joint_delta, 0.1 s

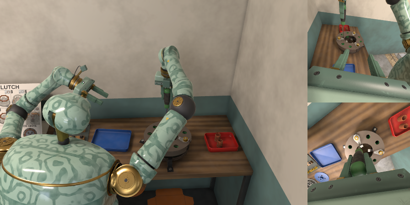R joints 148 29 -117 62 -102 127 -19, 610 -261 270, 2 0 -100, 5 -100 0, 29. L joints 96 35 -46 108 -90 78 142, 494 10 286, 0 -91 -42, -100 0 0, 52. Torso joints 170. Base. Camera -515 -482 991, 81 21 -55, 26 -97 2

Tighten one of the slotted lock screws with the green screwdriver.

R493499508495485509719471 L500500500499500500500500 B500500500
